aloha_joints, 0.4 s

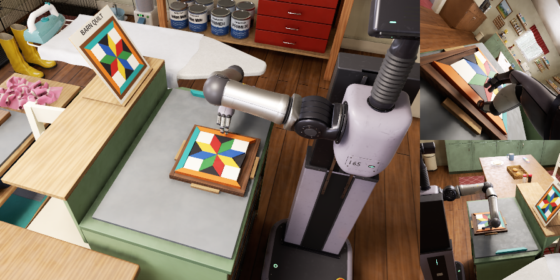R joints 166 82 -141 99 -96 115 -3, -75 -443 921, 25 -1 -97, 97 -3 25, 29, tips 12 19 104, 20 60 105, 5 60 105, -8 34 56. Torso joints 797. Base. Camera 869 -239 1846, -67 -19 -71, -27 96 0
[2.904, 1.427, -2.461, 1.735, -1.683, 2.010, -0.048, 0.36, 0.012, 0.019, 0.104, 0.020, 0.060, 0.105, 0.005, 0.060, 0.105, -0.008, 0.034, 0.056, 0.797, 0.000, 0.000, 0.000]

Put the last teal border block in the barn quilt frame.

[2.906, 1.436, -2.461, 1.713, -1.672, 2.010, -0.027, 0.36, 0.013, 0.019, 0.104, 0.020, 0.060, 0.105, 0.005, 0.060, 0.105, -0.008, 0.034, 0.056, 0.797, 0.006, 0.036, 0.000]
